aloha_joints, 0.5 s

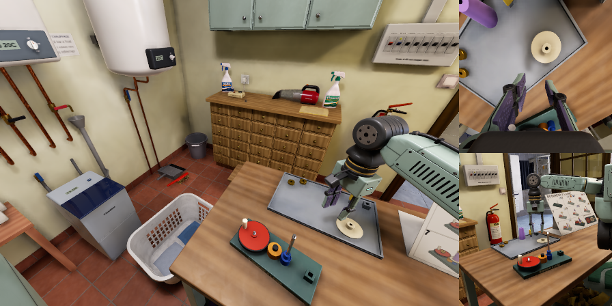R joints 66 104 -76 109 108 -99 90, 669 -71 938, 0 1 -100, -69 -72 0, 37. Torso joints 607. Base. Camera 233 43 1355, 72 40 -57, 49 -87 0
[1.151, 1.808, -1.321, 1.894, 1.889, -1.721, 1.567, 0.31, 0.607, 0.000, 0.000, 0.000]

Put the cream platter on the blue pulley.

[1.188, 1.755, -1.376, 1.783, 1.797, -1.718, 1.391, 0.31, 0.607, 0.000, 0.000, 0.000]
